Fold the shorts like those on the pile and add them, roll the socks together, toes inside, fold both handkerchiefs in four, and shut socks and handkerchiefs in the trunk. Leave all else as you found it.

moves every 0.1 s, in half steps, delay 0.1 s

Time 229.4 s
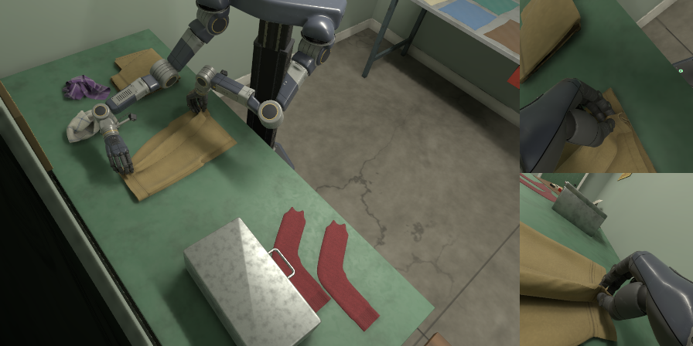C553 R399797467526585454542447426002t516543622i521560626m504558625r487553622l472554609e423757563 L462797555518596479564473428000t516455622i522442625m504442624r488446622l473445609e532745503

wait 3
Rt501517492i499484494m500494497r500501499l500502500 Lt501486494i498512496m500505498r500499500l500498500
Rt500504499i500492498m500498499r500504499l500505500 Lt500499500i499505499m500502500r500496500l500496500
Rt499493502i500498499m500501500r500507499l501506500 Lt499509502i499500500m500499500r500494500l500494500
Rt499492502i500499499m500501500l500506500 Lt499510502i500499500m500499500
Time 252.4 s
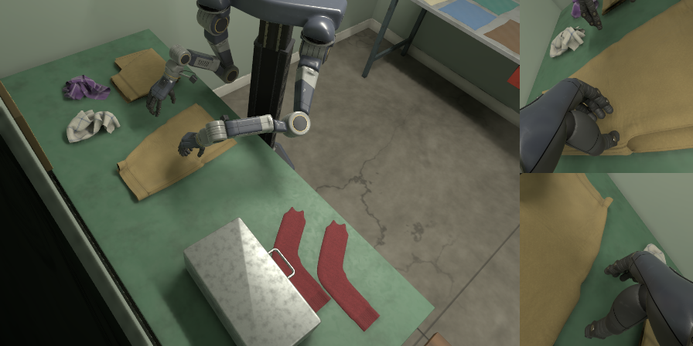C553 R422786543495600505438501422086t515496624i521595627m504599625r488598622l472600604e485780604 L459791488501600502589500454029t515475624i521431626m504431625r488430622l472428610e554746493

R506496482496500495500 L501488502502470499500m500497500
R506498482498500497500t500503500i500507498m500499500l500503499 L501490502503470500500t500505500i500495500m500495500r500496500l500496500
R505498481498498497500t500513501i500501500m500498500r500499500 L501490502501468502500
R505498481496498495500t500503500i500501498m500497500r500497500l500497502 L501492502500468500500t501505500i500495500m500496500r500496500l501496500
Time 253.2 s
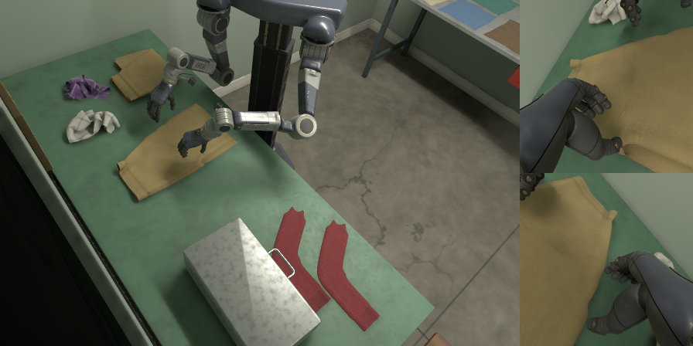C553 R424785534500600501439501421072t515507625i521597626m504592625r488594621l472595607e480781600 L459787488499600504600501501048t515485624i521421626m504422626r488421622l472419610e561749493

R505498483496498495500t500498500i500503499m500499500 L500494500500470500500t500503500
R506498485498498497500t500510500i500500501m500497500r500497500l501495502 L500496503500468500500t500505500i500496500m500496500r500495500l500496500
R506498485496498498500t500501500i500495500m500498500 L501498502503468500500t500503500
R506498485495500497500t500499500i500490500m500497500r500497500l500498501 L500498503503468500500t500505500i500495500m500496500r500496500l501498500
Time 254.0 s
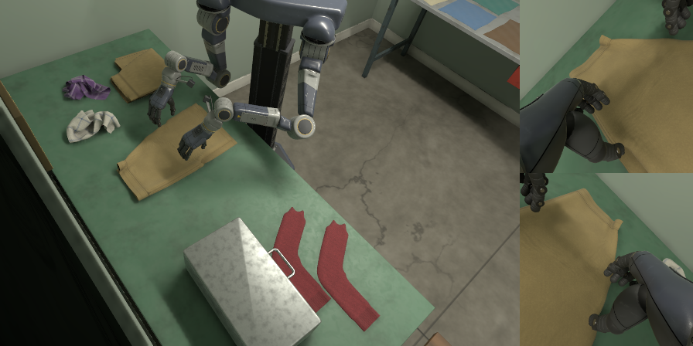C553 R426785527506600496440501420065t515509625i521591626m504587625r488587621l472589609e476782597 L458786488497600506590500543064t515493624i521413626m504414626r488413622l472411609e560752496

Rt500498500i500497500m499500500 L502498503
R501498502
Rm500501500
hold
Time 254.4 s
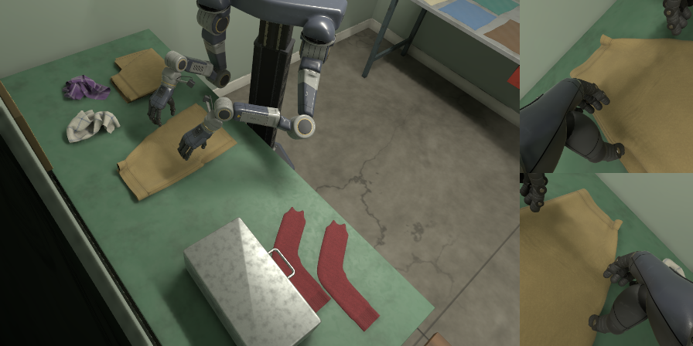C553 R426785527506600496440501420064t515508625i521587626m503586625r488587621l472589609e476782597 L459786488498600506590500543064t515493624i521413626m504414626r488413622l472410609e560752496

R502500499 L500500500 B500500499
R500500497498498501500 L502500499500498500500 B499501498
R498498494 L502498496 B498502496
R499498493500498500500 L503498495500498500500 B497504495
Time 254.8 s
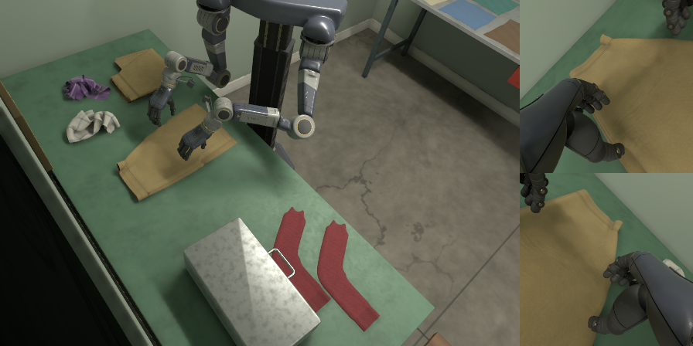C553 R426785527505600496440500420065t515507625i521587626m504587625r488587621l472589609e476782597 L458786488498600506590500543064t515493624i521413626m504414626r488413622l472410609e560752496

R500498490 L504498492500498500500e501492494 B497504494
R499500486500496500500 L504498489500496500500 B497505492
R496500483 L501500486500496500500 B496506490
R495498481500496500500 L500500487500496500500 B495507489
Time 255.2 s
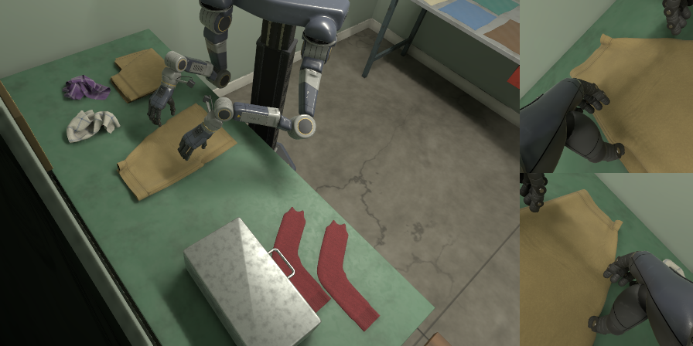C553 R426785527506600496440500420065t515507625i521587626m504587625r488587621l472589609e476782596 L459786488498600506590499543064t515493624i521413626m504414626r488413622l472410609e560751495

R498498479500494500500 L501498486500496500500 B495507488
R496498477500494500500 L504498483500494500500 B494508487
R495498476500494500500 L503498482498494501500 B493509486
R494498473499494501500 L503498479499492501500 B493510485
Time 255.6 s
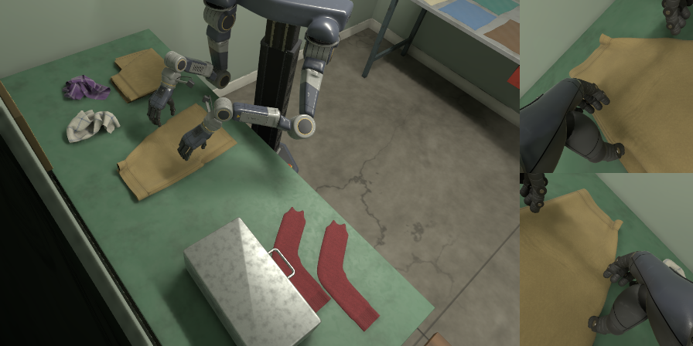C553 R426785527506600497440501420065t515507625i521587626m504587625r488587621l472589609e476782596 L459786488498600506590499543064t515493624i521413626m504414626r488413622l472410609e560751495

R494498470499492501500 L502498479500492500500 B493510484
R494498467500492500500 L504498477500494500500 B492511482
R492498466500492500500 L502500476500494500500 B492511481
R492498466499492501500 L503498475500492500500 B492512481
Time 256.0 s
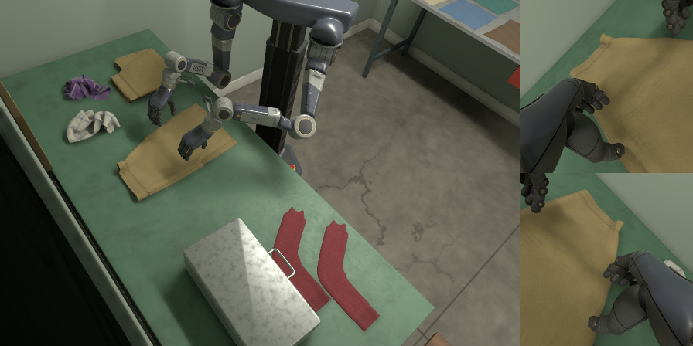C553 R426785526506600497441501419065t515507625i521587626m504587625r488587621l472589609e477782596 L459786488498600506590499543064t515493624i521413626m504414626r488413622l472410609e561750494

R493498465499492501500 L503498475500492500500 B491512481
R494500463499492499500 L504498473500492500500 B491513480
R492498462499492499500 L505498472499490501500 B491513479
R489498461500492500500 L503498470499490501500 B490513478
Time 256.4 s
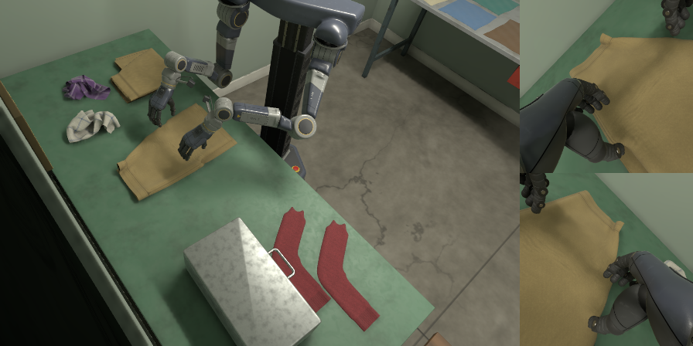C553 R426785526506600496441500419065t515507625i521587626m504587625r488587621l472589609e478781596 L459786488498600506590499543064t515493624i521413626m504414626r488413622l472410609e561750493

R492498461500492500500 L502500470500490500500 B490513478
R491498461499490502500 L503498471500492500500e499490492 B490514478
R492498460499490502500 L504498473500492500500e501490493 B490514478
R492498458500492500500 L505500471500490500500e500494497 B490514478
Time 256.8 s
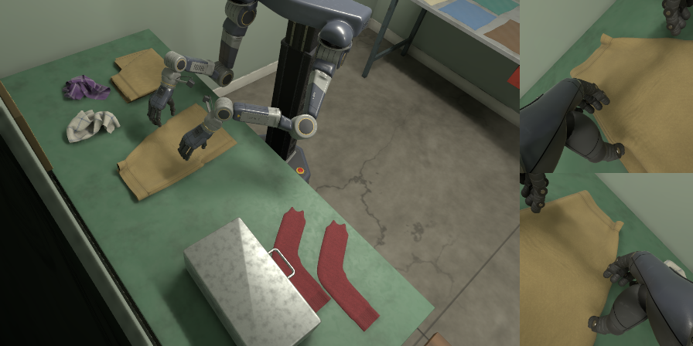C553 R426785526506600496441500419065t515507625i521587626m504587625r488587621l472589609e480779596 L459786488498600506590499544064t515493624i521413626m504414626r488413622l472410609e561749492

R491498458500492500500 L505498471500490500500e500494497 B490514478
R491500461499490502500 L502498470500490500500 B490514478
R492498463499490502500 L502498470499492502500 B491513478
R492498463499492502500 L502498472499492502500 B491513478
